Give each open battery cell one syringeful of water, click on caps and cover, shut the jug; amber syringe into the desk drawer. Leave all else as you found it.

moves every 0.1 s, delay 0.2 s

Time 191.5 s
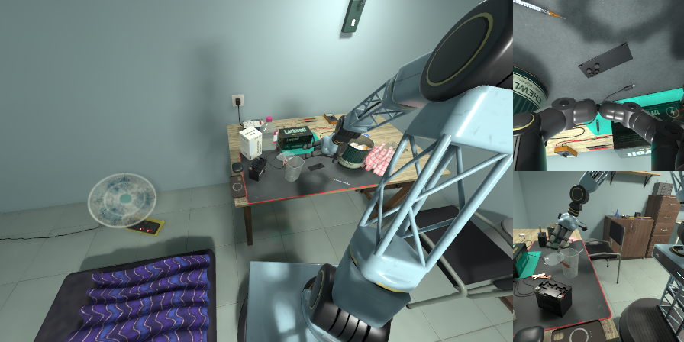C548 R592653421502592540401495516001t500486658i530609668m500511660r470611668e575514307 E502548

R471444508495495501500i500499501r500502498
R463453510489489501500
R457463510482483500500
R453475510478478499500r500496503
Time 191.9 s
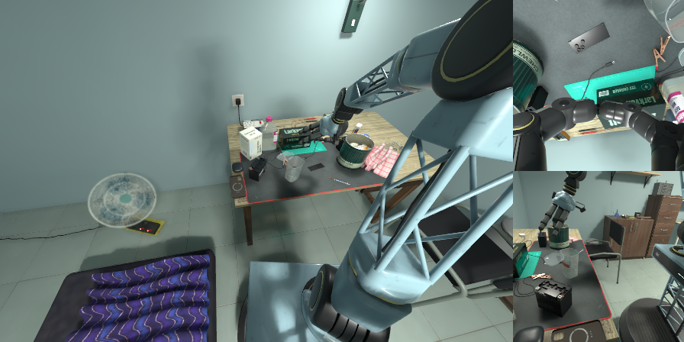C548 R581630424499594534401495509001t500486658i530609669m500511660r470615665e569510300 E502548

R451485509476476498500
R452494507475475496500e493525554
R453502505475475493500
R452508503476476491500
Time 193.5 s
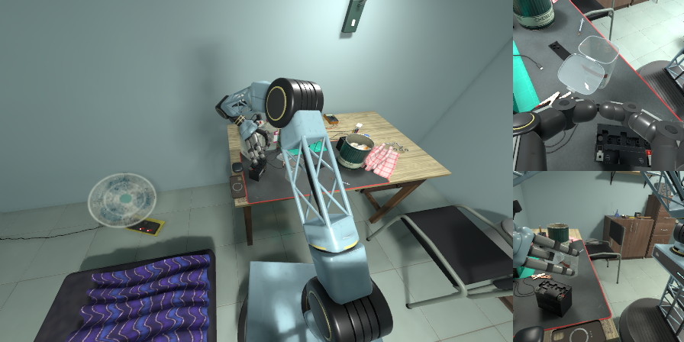C548 R511645418580554472467499405001t500486658i530608669m500511660r470611668e518555355 E502548

R471533484497481481500e463530503
R479528487499486486500e479527507
R487524491499492492500t500502499i500501500r500501499e490522508
R492516494e498515507
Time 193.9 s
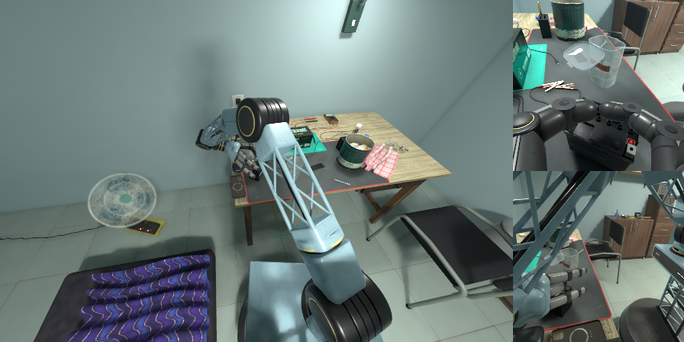C548 R500658412595529494494499400001t500486658i530608669m500511660r470611668e503566356 E502548

Re502507505
Ri500502499r500499500
R500500500
Ri500504497
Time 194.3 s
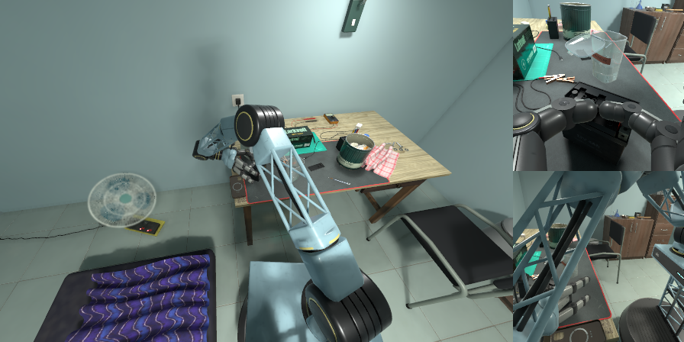C548 R498661411596526496496499400001t500486658i530611668m500511660r470611667e502570358 E502548

Ri500505496
hold
R500500500
R499501500
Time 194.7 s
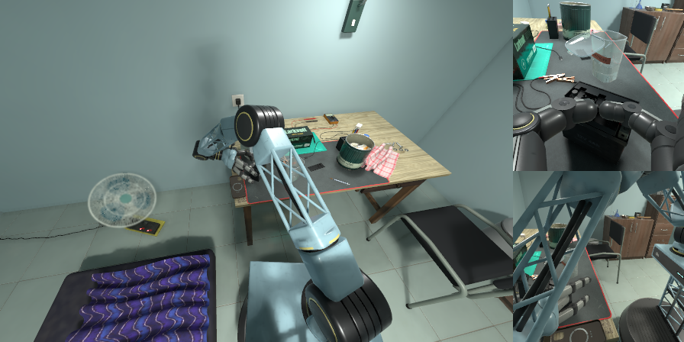C548 R498662411596527496496499400001t500486658i530613667m500511660r470610668e502571358 E502548

R497501500
R497501500
R497501500
R497501500
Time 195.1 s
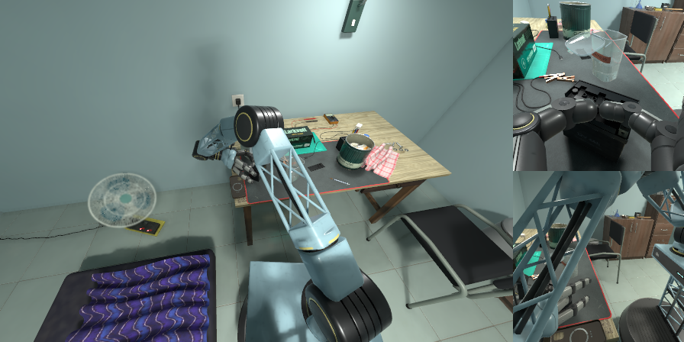C548 R497662411596527496496499400001t500486658i530613667m500511660r470610668e502571358 E502548

R496501500500500501500
R496501500
R497501500
R497501500
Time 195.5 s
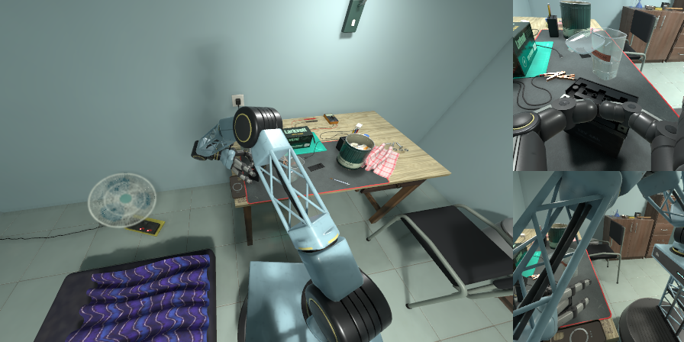C548 R495662411596527496496499400001t500486658i530613667m500511660r470610668e501572358 E502548

R497501500
R497502500
R497502500
R501500500
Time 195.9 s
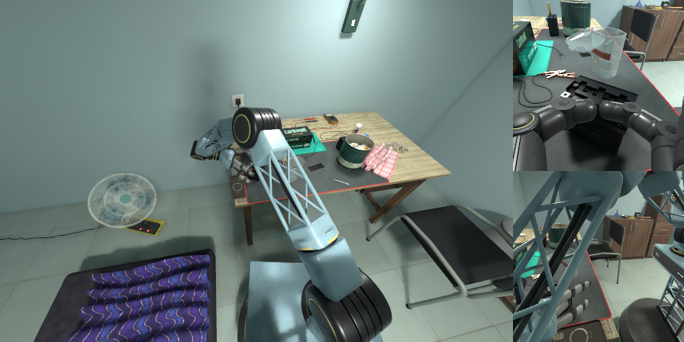C548 R494663411596527496496499400001t500486658i530613667m500511660r470610668e500572358 E502548

hold
hold
hold
hold
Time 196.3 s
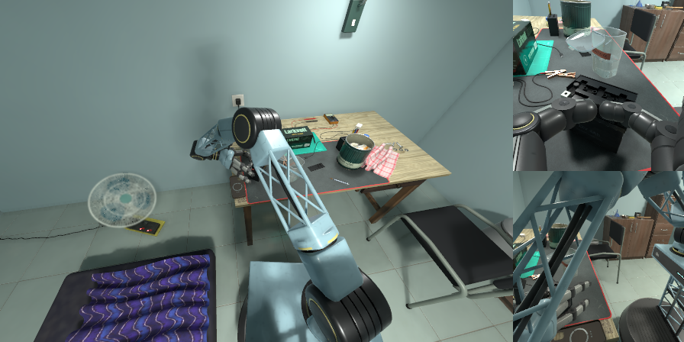C548 R494663411596528496496499400001t500486658i530613667m500511660r470610668e500572358 E502548

hold
R501501499t500501500i500502498m500497499
Rt500501500i500501500m500499500
Rt500499500i500501500m500501500
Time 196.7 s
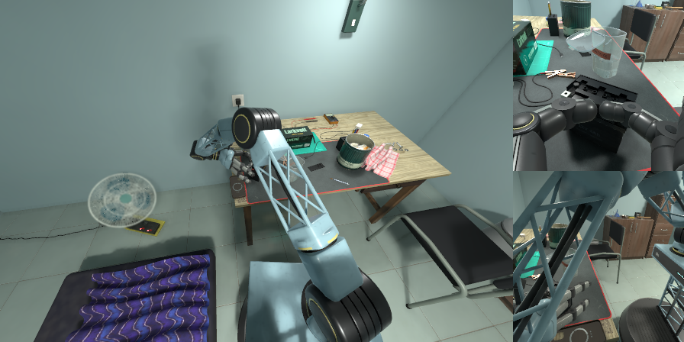C548 R494663411596528496496499400001t500486658i530613667m500511660r470610668e500572358 E502548

hold
Rt500498500m500502500
Rt500498500m500503500
Rt500495500m500505500
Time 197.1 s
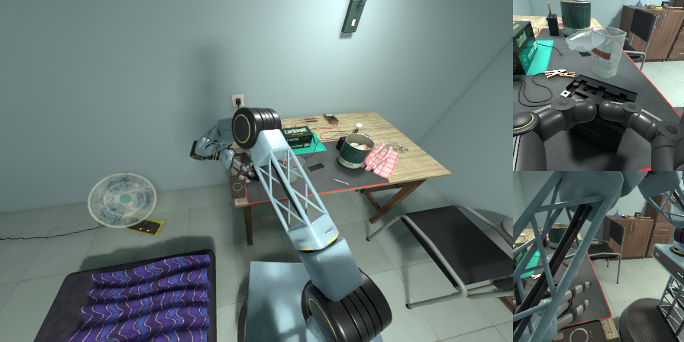C548 R494663411596528496496499400002t500485657i530613667m500511660r470610668e500572358 E502548

R501500500m500506501
Rt500496501
Rt500499500m500504501
R500498500500499502500t500501500
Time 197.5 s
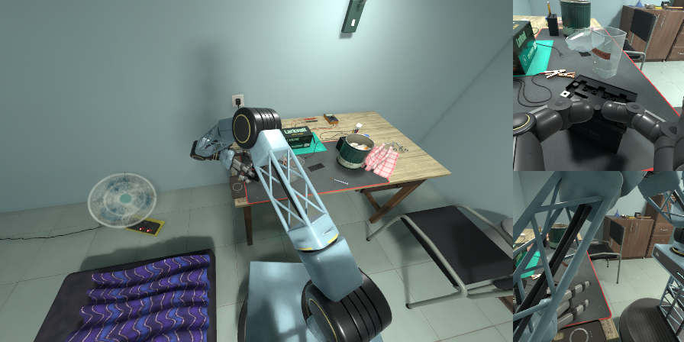C548 R494663411596528496496498400011t500481658i530612667m500516660r470610668e500572358 E502548

R501493500500499506500
R501488500500500513500e511470488
R502487500501501521500i500505496m500499500r500505497e520458484
R502490499501501528500i500507494r500509494e536452484
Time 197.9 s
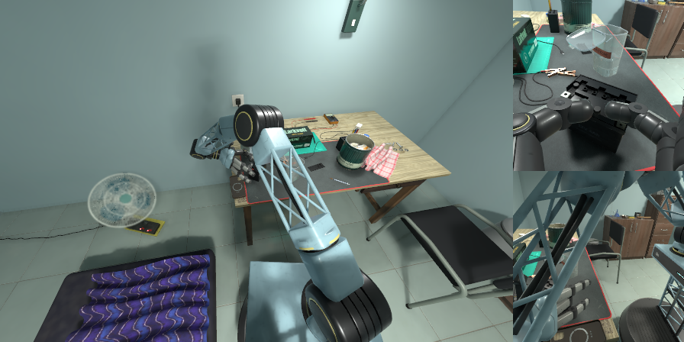C548 R495661411593535496497498400013t500482658i530612667m500518660r470610668e503567356 E502548

R504492500500501533500i500510492r500510492
R504493501500501536500m500499500r500508493
R503493500500501537500i500509493r500506495e561453479
R503495499500501537500e551454471
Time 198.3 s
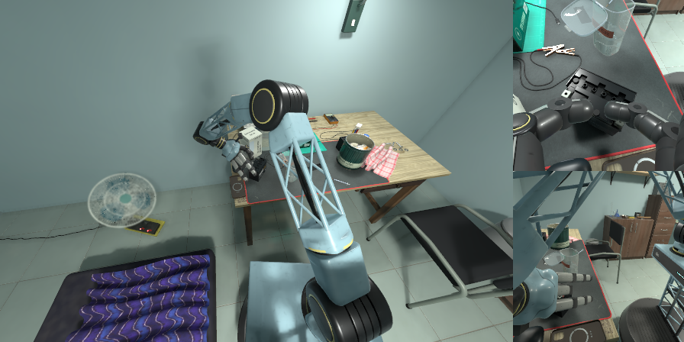C548 R495658411571570496497498400012t500482658i530620662m500517660r470620660e520548350 E502548

R504497499500501537500e542456465
R504498500500501536500i500502498e538462466
R505498501500501532500e541474476
R504500501500501526500i500502498e543485487
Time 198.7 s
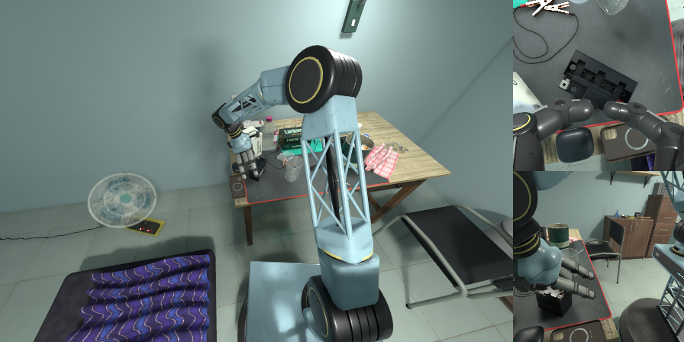C548 R495658410530595496497497400011t500482658i530623659m500516660r470624657e537531337 E502548

R503502501500501520500i500503497e540494496
R502503501500500514500
hold
hold
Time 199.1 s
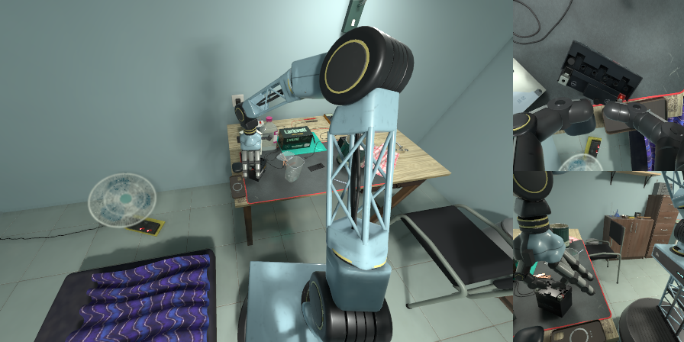C548 R495658411502600497497497400011t500482658i530622659m500516660r470624657e551527334 E502548

hold
hold
hold
hold
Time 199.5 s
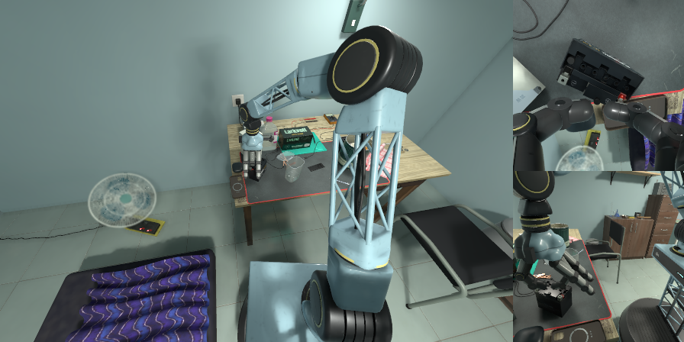C548 R495659411500600497497497400011t500482658i530622659m500516660r470624657e552527334 E502548

R501499500500501505500
R502498500500501510500
R504498500500501516500
R503500500500501519500
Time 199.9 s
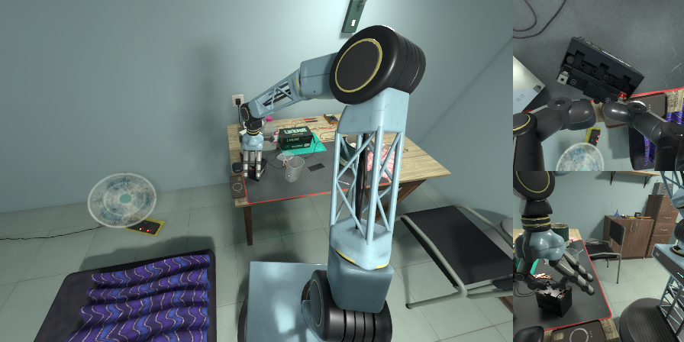C548 R495658411494600497496496400011t500482658i530622659m500516660r470624657e556527333 E502548

R503501500499501519500
R503502500499501518500
R502503501500501515500e540513505
R502504500500501511500
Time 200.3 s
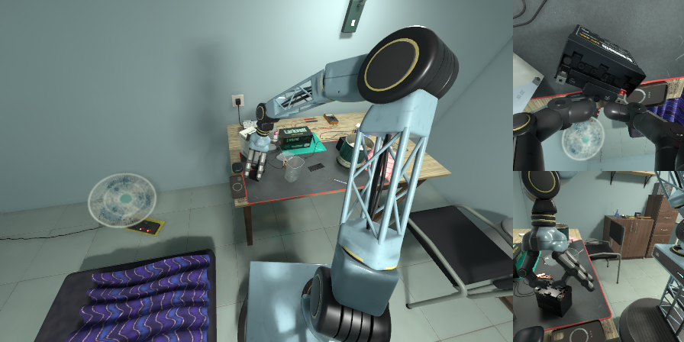C548 R496658411470595496496495400011t500482658i530622659m500516660r470624657e571529333 E502548

R500502500500500506500e521509504
hold
R500500500
hold
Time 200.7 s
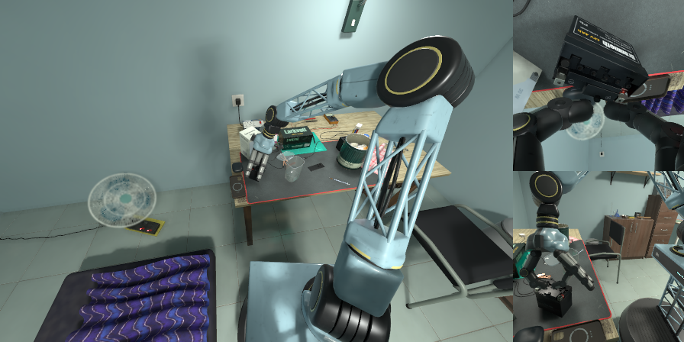C548 R496659411461592497496495400011t500482658i530622659m500516660r470624657e580532335 E502548

hold
R499506500
R498512500
R498511500
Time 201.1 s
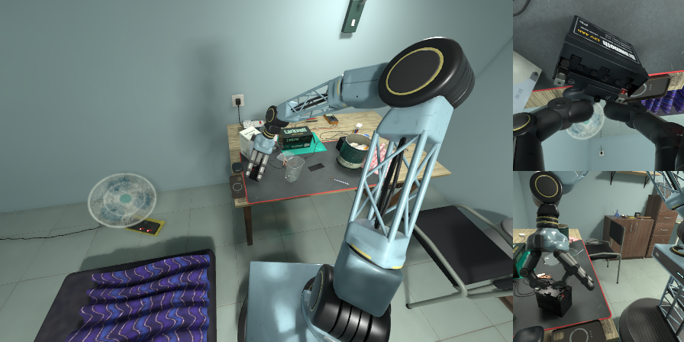C548 R496660411461592497496495400011t500482658i530622659m500516660r470624657e580532335 E502548

hold
hold
hold
hold
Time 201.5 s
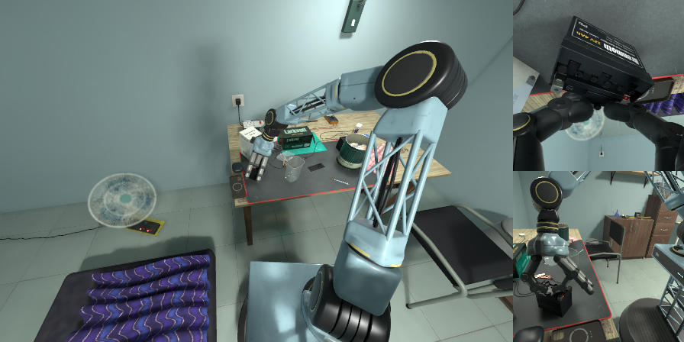C548 R495662411461592497496495400011t500482658i530622659m500516660r470624657e580534337 E502548

R500501500
R500502500
R500504500
R500500500
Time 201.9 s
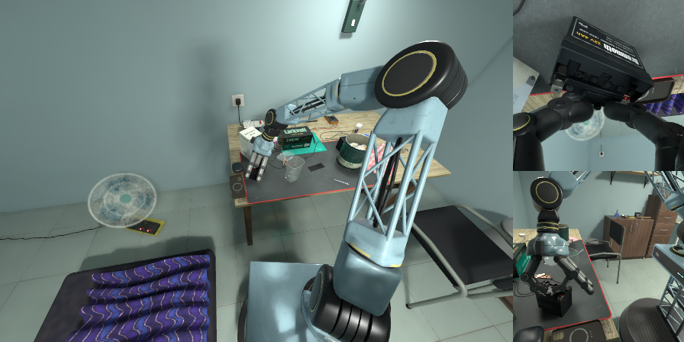C548 R495663411461592497496495400011t500482657i530622659m500516660r470624657e580534337 E502548

Rt500499501
hold
hold
hold
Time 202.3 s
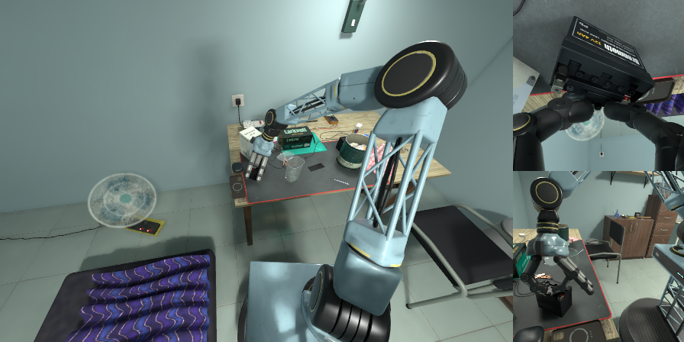C548 R495663411461592497496495400011t500482657i530622659m500516660r470624657e580534337 E502548

hold
R502500500
Rt500499501
R502500500
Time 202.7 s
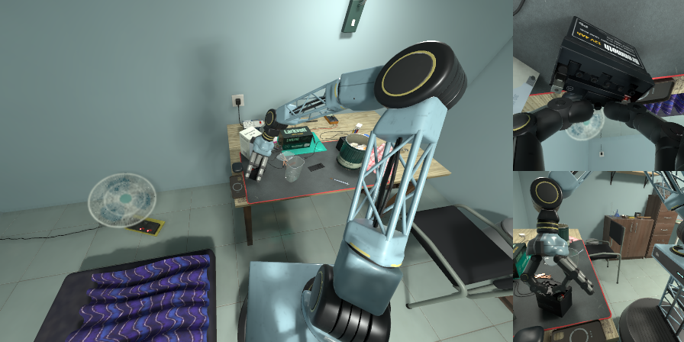C548 R495663411461592497496495400011t500482657i530622659m500516660r470624657e580534337 E502548

hold
hold
hold
hold
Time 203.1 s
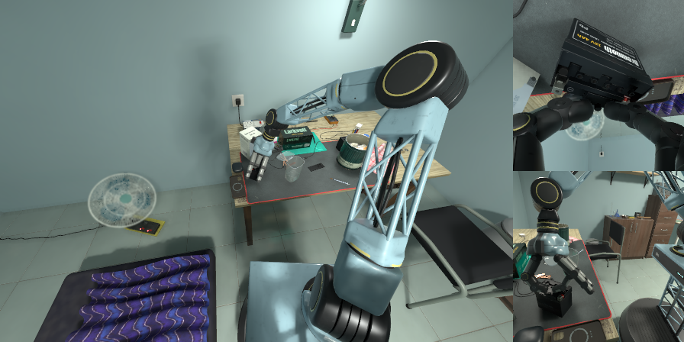C548 R496663411461592497496495400011t500482658i530622659m500516660r470624657e580534337 E502548

hold
Rt500503501i500503497m500496500
Rt500505500m500495500
Rm500495500
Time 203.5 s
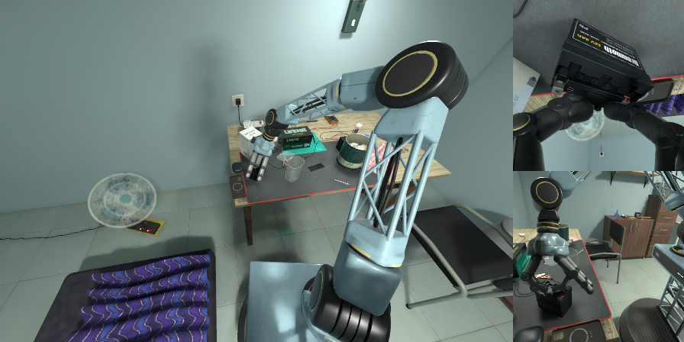C548 R496663411461592497496495400010t500482658i530622659m500515660r470624657e580534337 E502548

Rt500504500i500503497m500495500
Rt500504500m500495500
Rt500499500m500499499
Rt500500499i500501499m500496497r500496503
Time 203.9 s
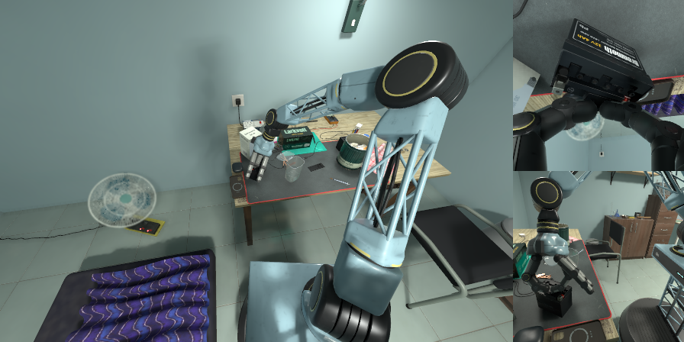C548 R496663411461592497496495400001t500486658i530621660m500511661r470624657e580534337 E502548

Ri500499501r500493506
R500499500t500502499i500497502m500495498r500492506
R500498500i500497502r500492506
R500497500i500497502m500496498r500492506
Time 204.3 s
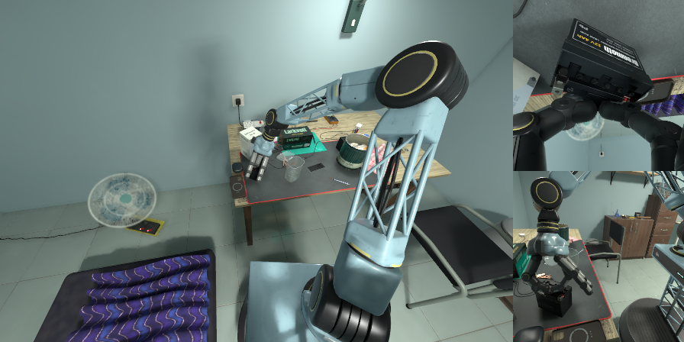C548 R496663411461592497496495400002t500486658i530619662m500510660r470618662e580534337 E502548

R500496500i500495504
R500496500i500494504
Ri500496503
Rm500497498
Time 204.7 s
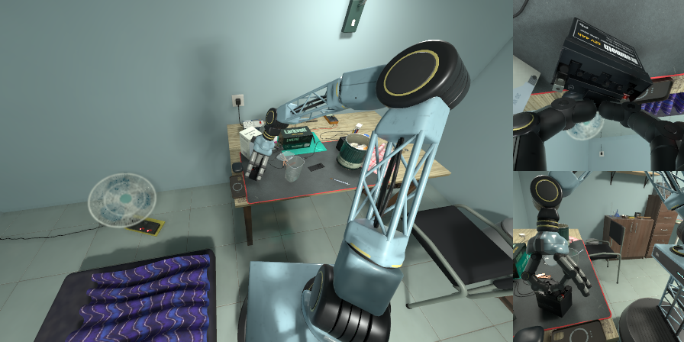C548 R496661411461592497496495400001t500485658i530613666m500510660r470611668e580533336 E502548

hold
hold
R500497500500500494500
R500493500500499488500
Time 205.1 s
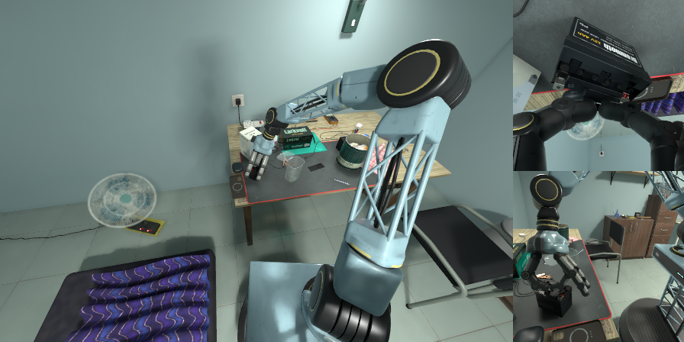C548 R496661411461592497496495400001t500485658i530612667m500510660r470610668e580533336 E502548

R497491499500499481500e461489497
R498493500499499476500e461495503
R498495500499499470500e459504512
R498495501500499467500e458511519
